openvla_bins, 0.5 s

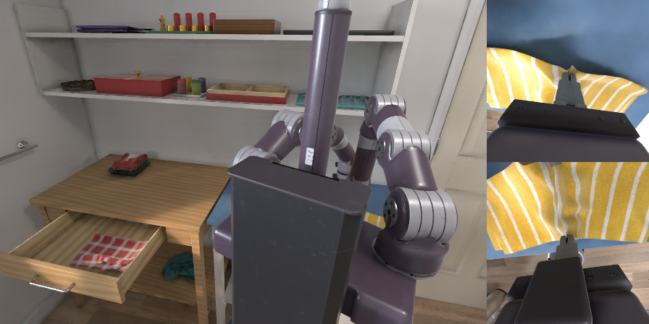R 404 224 1077, 4 72 70, 98 11 -17, 2. L 433 167 1203, 3 84 53, 98 8 -18, 2. Base. Camera 1537, 1 -91 -42

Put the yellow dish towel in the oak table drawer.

133 130 151 147 131 129 0 128 128 128 128 128 128 0 128 128 128
